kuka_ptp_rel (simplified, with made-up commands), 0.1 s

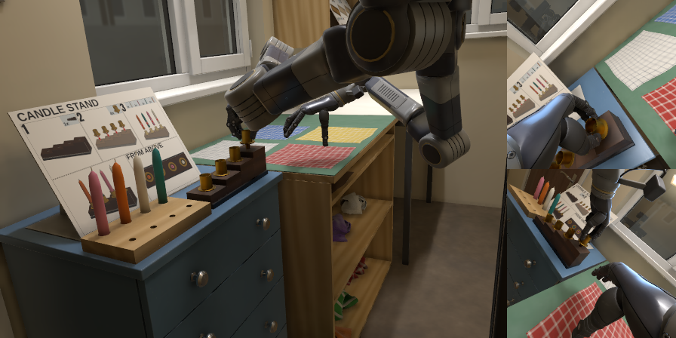R joints 91 23 -55 108 64 -83 -46, 437 -331 841, 27 14 -95, 84 45 31, 96, tips 15 -12 123, 21 106 124, 4 106 125, -13 107 122, -28 104 102. L joints -23 73 -61 53 24 -87 67, 552 -181 883, 0 1 -100, -100 -1 0, 21, tips 15 -28 124, 25 -65 126, 6 -63 125, -10 -43 56, -22 -42 51. Torso joints 500. Base. Camera -28 791 1121, 48 -83 -29, -87 -48 -8

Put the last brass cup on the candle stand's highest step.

L: PTP_REL {A1 -0.04, A2 -0.31, A3 -0.08, A4 -0.15, A5 -0.18, A6 0.34, A7 0.11}
L: GRIP(6.2)
